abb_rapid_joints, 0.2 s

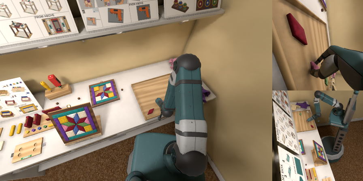R joints -6 58 136 -62 -48, 471 29 21, 37 -41 -83, 74 67 0, 12, tips 15 26 125, 15 63 126, 7 43 74. Torso joints 724. Base. Head 9 56. Camera 10 184 864, 55 9 -83, 15 -99 0
MoveAbsJ [-6.0,57.8,135.8,-61.8,-47.8], vmax, fine, tool0;
g_MoveTo 12.0;
Set_thumb [14.8,26.1,124.5];
Set_index [15.2,62.7,126.2];
Set_middle [6.5,43.4,74.3];
Set_torso [723.9];
Set_base [0.0,0.0,0.0];
Set_head [8.8,56.0];

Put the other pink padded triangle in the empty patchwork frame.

g_MoveTo 0.0;
Set_thumb [15.9,29.4,123.5];
Set_index [16.2,59.0,124.2];
Set_middle [6.5,43.4,71.3];
Set_head [8.9,56.0];
